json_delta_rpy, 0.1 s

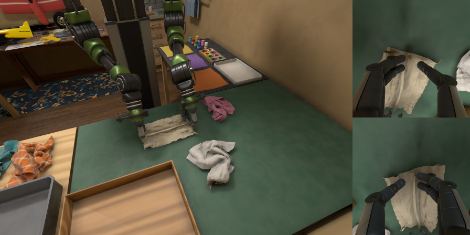R 480 -79 43, -2 0 -100, -100 1 2, 24, tips 0 -21 145, 12 20 146, -12 20 147. L 482 151 43, -2 0 -100, 99 16 -2, 25, tips 0 21 146, 12 -20 147, -12 -20 147. Base. Camera 986 -65 600, -68 21 -70, 32 95 -4

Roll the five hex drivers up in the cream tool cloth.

{"right": {"position": {"x": 0.3, "y": 0.3, "z": -3.6}}, "left": {"position": {"x": 0.4, "y": 0.3, "z": -3.7}, "grip": 0.20}}
